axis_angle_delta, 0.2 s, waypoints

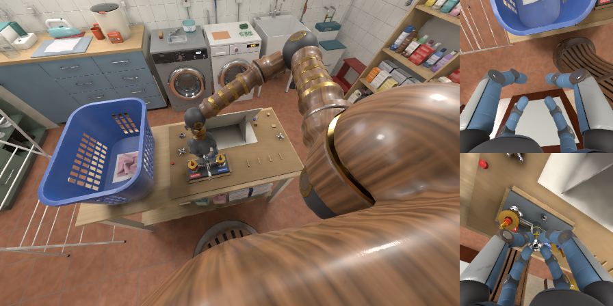R 523 -110 953, 0 0 -100, -50 -87 0, 24, tips 0 -20 179, 20 0 178, 0 23 179, -24 0 178. L 386 480 1306, 0 0 -100, 34 -94 0, 60, tips 0 40 178, 40 0 178, 0 -40 179, -40 0 178. Base. Head -28 58. Camera 96 -30 1660, 46 -25 -85, -47 -88 0

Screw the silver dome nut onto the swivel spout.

right position: 0.0 0.0 0.0; rotation: -0.01 0.02 -1.00 1.5; gripper: 0.9; thumb: 0.1 1.2 -0.6; index: -1.3 0.2 -0.7; middle: -0.1 -2.0 -1.1; ring: 1.7 0.1 -0.9
left position: 0.0 0.0 0.0; gripper: 6.0; thumb: 0.0 0.0 0.0; index: 0.0 0.0 0.0; middle: 0.0 -0.1 0.0; ring: 0.0 0.0 0.0
base: 0.0 0.0 0.0
